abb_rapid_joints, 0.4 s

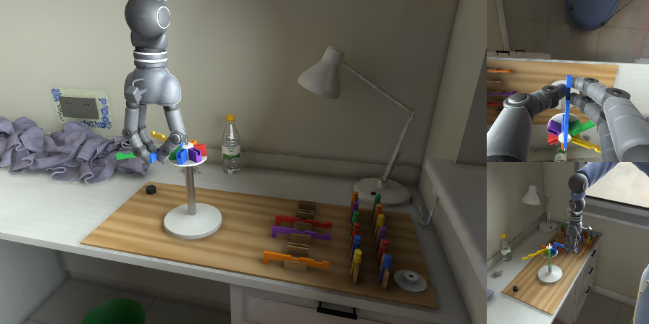R joints 106 55 -116 135 -71 -2 78, 535 -269 282, 0 6 -100, 2 100 6, 0, tips 0 -12 175, 15 11 177, -15 11 178. Torso joints 851. Base. Camera -56 -614 558, 88 24 -41, 25 -97 -1
MoveAbsJ [106.4,55.3,-116.5,134.8,-71.1,-2.0,78.0], vmax, fine, tool0;
g_MoveTo 0.0;
Set_thumb [0.0,-11.5,175.2];
Set_index [15.2,10.8,177.2];
Set_middle [-15.2,11.0,177.6];
Set_torso [851.0];
Set_base [0.0,0.0,0.0];

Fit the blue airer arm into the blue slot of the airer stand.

MoveAbsJ [106.0,55.1,-116.5,134.5,-70.8,-2.2,77.8], vmax, fine, tool0;
Set_thumb [0.0,5.6,167.2];
Set_index [15.2,-5.3,170.2];
Set_middle [-15.2,-4.0,170.6];
